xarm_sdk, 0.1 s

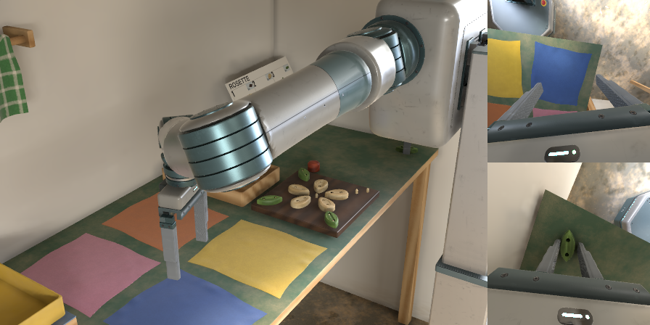R 301 -714 15, 0 -1 -100, -28 96 -1, 42. L 337 471 223, 0 0 -100, -27 96 0, 128. Base. Camera -330 1215 890, 52 -74 -43, -82 -57 -2
right.set_servo_cartesian([301.1, -714.0, 15.3, -179.6, 0.1, -164.0])
right.set_gripper_position(276)
left.set_servo_cartesian([336.6, 471.4, 222.6, -180.0, 0.1, -164.6])
left.set_gripper_position(850)
base.move(0.0, 0.0, 0.0)

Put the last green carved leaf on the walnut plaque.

right.set_servo_cartesian([300.5, -714.5, 15.4, -179.6, 0.0, -164.0])
right.set_gripper_position(28)
left.set_servo_cartesian([336.5, 471.5, 222.6, -179.9, 0.1, -164.6])
